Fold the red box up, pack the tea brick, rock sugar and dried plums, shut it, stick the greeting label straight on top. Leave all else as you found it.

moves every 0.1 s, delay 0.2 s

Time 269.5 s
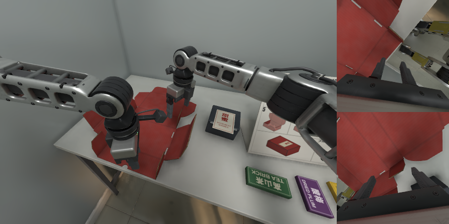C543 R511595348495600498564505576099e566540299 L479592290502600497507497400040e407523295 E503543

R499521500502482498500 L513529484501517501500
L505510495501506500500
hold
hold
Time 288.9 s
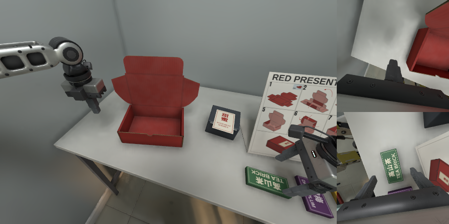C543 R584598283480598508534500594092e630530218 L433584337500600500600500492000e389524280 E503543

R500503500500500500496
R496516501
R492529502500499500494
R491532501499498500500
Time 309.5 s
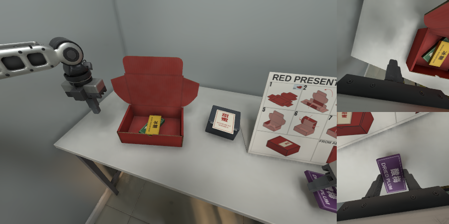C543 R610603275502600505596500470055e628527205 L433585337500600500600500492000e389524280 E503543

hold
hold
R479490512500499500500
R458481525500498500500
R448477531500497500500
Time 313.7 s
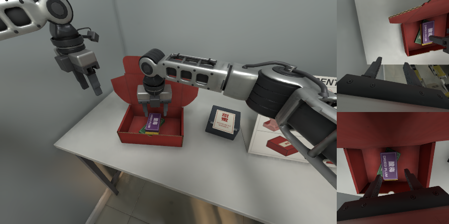C543 R491590339493599511598504520062e558536300 L441557338500600501578501437060e395514284 E503543

R528496492507463507495 L547473516500535501500e541484525
R528497493507463506500 L545478531500535500500e551487527
R527497493507465506497 L542480540501534500500
R524498494506469506500 L535483539501531500500
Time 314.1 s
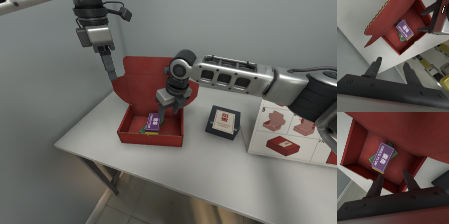C543 R503589336477596513573508568053e580538296 L461545344500600501536501407060e412507294 E503543

R520499495505472505500 L530486535501527500500
R518502496506473504500 L525488530501522500500
R516512497507470505500e519508488 L515493518501513500500
R514519498506469506500
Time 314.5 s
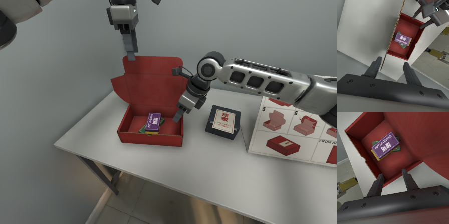C543 R512588334464593509536505593050e592541290 L475538359500600501496501400060e437505301 E503543

R508514499504480503500
R502504500502493501500
hold
hold
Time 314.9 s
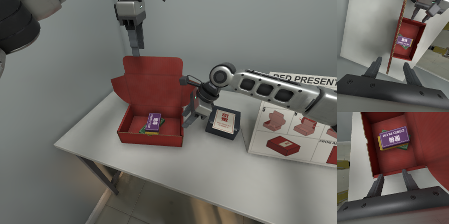C543 R516593333458591504508500600050e596545287 L476538360500600502492502400060e440505301 E503543

R500509501500500500534 L500521501500500500475
R500516501 L500538501500500500461
R500514500 L499531501
hold
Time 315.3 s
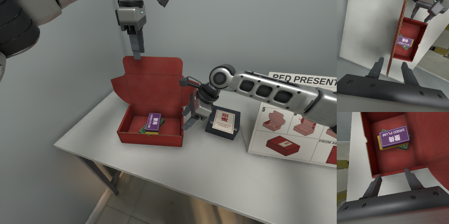C543 R516596334458590504508500600079e596545287 L476544360500600502492502400034e438506302 E503543

hold
L500500500500500500480
hold
L500500500501500500500
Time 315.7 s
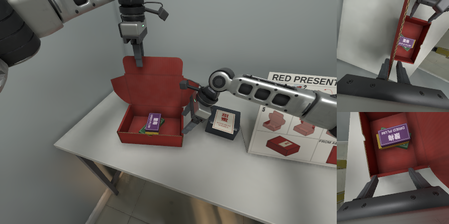C543 R516597334457590504508500600084e596547287 L476549360500600502492502400007e435510302 E503543

L500501498509500500500e479496495
L499502495518500499500
L499503493522500498500
L499504493526499499500
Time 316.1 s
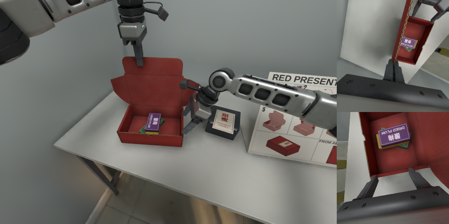C543 R516597334457590504508500600084e596547287 L476549360501599511492511401002e432510302 E503543

L498505493530499498500
L498507492533500498500e463503482
L498509493534500498500e471506485
L498511494534500498500
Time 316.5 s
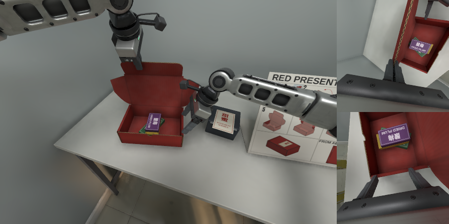C543 R516597334457590504508500600084e596547287 L476550355504584554494554416003e409510294 E503543

L498512495534500498500
L499512496533500498500
L499513498531500498500
L499513500531499498500
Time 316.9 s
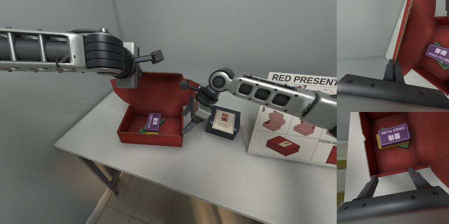C543 R516597334457590504508500600084e596547287 L476553352507551586496586449003e402515291 E503543

L499513501532499498500e508534509
Re500500500 L499513502533499498500e513535509
L499513503532499498512e516535509
L499506502513499499500e508516504
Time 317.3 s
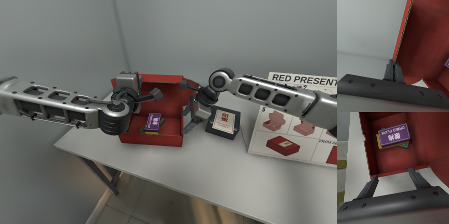C543 R516597334457590504508500600084e596547287 L476558351508505600500600495003e403529293 E503543

L499498501486499501516e493486497
L499490501470500503500
L499488500465500503515
L499488498465499503500e491475492
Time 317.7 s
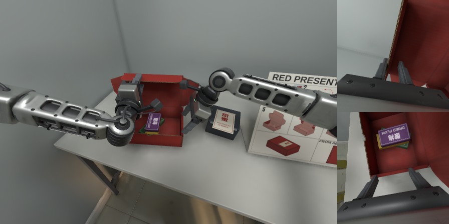C543 R516597334457590504508500600084e596547287 L475558352507506600500600494029e403531293 E503543

L500486495465500503515e493487494
L499481489466500502500e499485497
R501503500500500499483 L498473482469500501500
R505486503500500501500 L486480486471504497500
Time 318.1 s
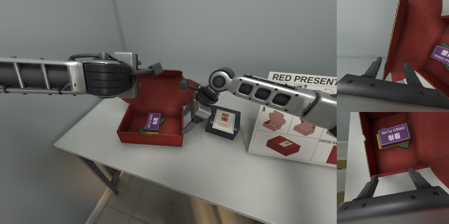C543 R516597334457590504508500600084e596546287 L475550349506553585496585447060e401522291 E503543

R510462507501500503490 L468495498471507490500
R510444512503500505500 L454505507472508484500
R509441514502500506500 L452507509473509482500
R508444516502500506500e502477502 L461510515475509483500
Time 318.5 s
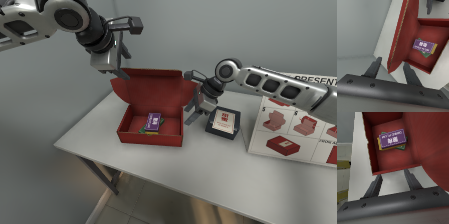C543 R519583336453588505508498600060e599542286 L463546347520581555498556417060e392520282 E503543

R505448516502499505500 L473515523476508484500
R504459521502500504500 L485521526478508485500
R503478532501500505500 L492525523479507486500
R503492541501500505500 L496528520481506487500
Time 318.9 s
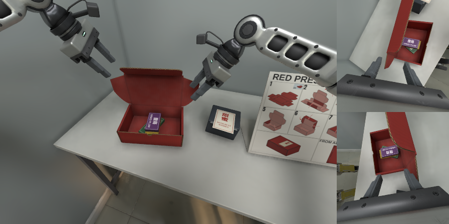C543 R521563342447585507507496600060e599535287 L451550355543587524498528404060e390524282 E503543

R502499531501500503500 L499521514487504491500
R501500513
L499500500499500500500
R500500500
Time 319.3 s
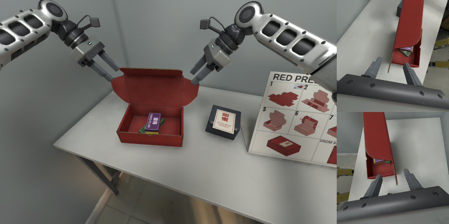C544 R523559355443582508507495600060e591533291 L450559361558581500492505400060e402529292 E503543

hold
hold
hold
R500525501499501500474 L500525504499501500474e503506502
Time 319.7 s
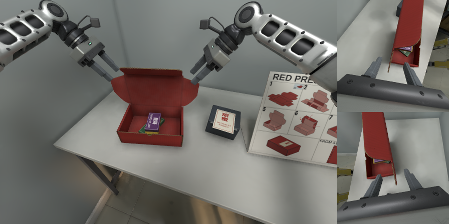C543 R523559356443582509508495600060e591533292 L450559361558582500492505400060e403529292 E503543

R500546503498502500460 L500547508498502500460
R500538503 L500539507
R499513501
hold
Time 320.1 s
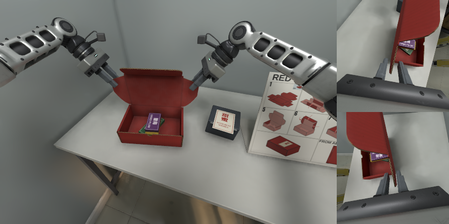C544 R523573356443582508509497600020e591539291 L450573363558582497490503400020e405533294 E503543

R500500500500500500480 L500499500501500501480
hold
R500500500500502500500 L500501500500497500500
R499500497500514500500 L500501497499486500500
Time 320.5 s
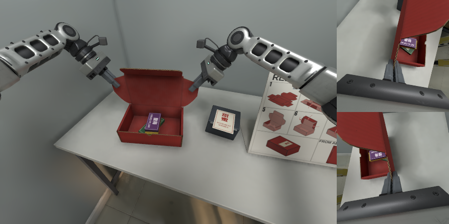C543 R522572356443582508509497600002e590539291 L450573363557582497490504401003e405534294 E503543

R498501494500527501500e523497487 L501501493499473500500
R496501491500533501500 L502501490499467499500
R495501491499534501500 L503501490499466499500
R494501491500534502500 L504501491500466499500
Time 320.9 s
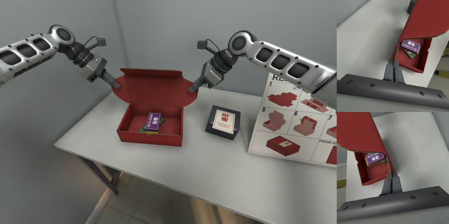C543 R522573354448581526541497591002e598538287 L450573361556581516523503403002e394535286 E503543

R493501491501534501500 L505502490501466499500
R492502491502533501500 L505503489502466498500
R491503491503533502500 L506503489502467498500
R490504491504533502500 L507504489503467497500e496497494
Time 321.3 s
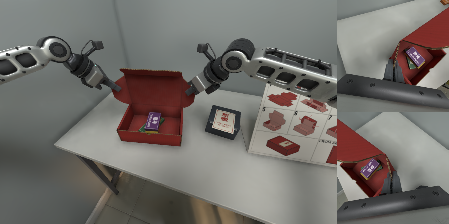C543 R519573350465579551580496560002e600537286 L452573357543579544567504426003e385533275 E503543

R490504491506533503500 L507505489505467496500e500498500
R490506491508532504500 L507506489507468494500
R490507490511531505500 L507508488509470493500
R490509489514528505500e464515513 L507510487512472492500
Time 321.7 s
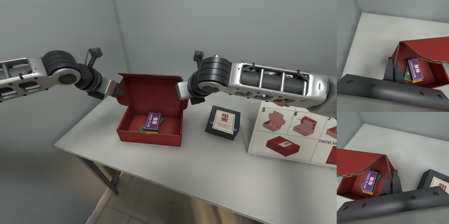C543 R515574346492571570599496516003e590539291 L455574352521571567594504466003e384533274 E503543

R491512488517524505500e463517510 L506512486516475492500
R494515486521516504500e473522504 L503516485520484493500
R496519484524508501500e480524500 L501519485524492494500
R498521484525502498500e485521498 L498521486525498497500
